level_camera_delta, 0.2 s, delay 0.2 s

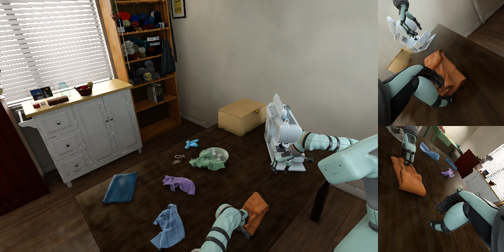R 391 714 800, 1 100 0, -98 0 22, 25, tips 13 21 104, 18 59 105, 4 58 105. L 167 831 600, 5 100 7, -60 9 -79, 30, tips 13 -18 104, 18 -60 105, 3 -60 105. Base. Camera 845, -4 47 88, 100 8 0

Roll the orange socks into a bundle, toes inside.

R500500500500500500499t500500500i500500500m500500500 L503503504500500500488t500495500i500508500m500508500 B500500500
